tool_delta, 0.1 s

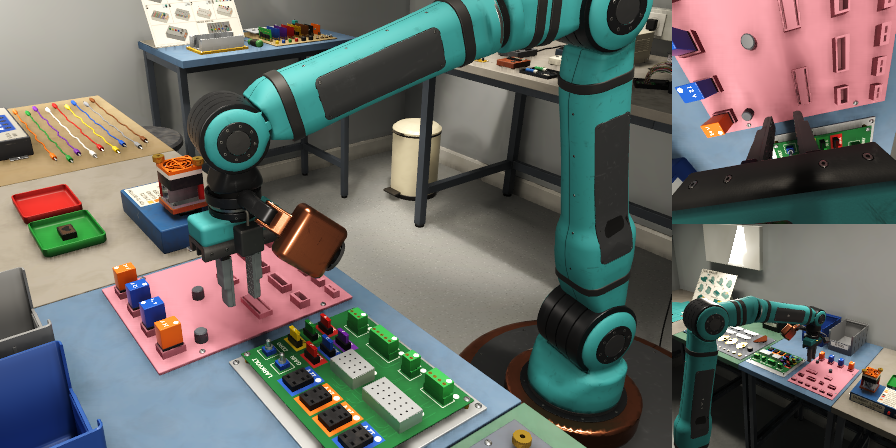R -127 456 707, 0 100 -1, 82 0 58, 27. Camera 512, 0 45 89, 100 0 0

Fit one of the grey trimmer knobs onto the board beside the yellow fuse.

R574484503500501500500
